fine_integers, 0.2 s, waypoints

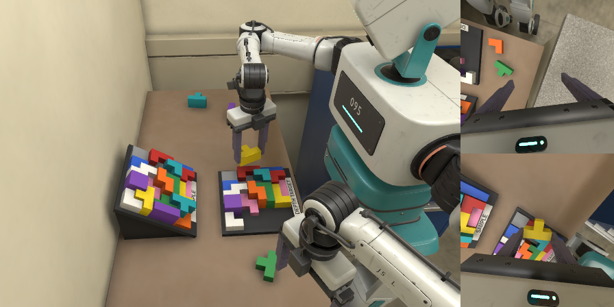R 336 -167 100, -1 -1 -100, -95 -32 1, 70. L 329 282 138, 0 0 -100, -34 94 0, 128. Base. Camera 526 560 778, -13 -73 -67, -99 17 1
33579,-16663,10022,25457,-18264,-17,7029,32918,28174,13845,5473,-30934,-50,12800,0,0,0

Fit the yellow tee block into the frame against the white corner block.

34956,-8783,10022,29546,-10736,-5,6041,32943,28285,13848,5473,-30924,-76,12800,14,2,5
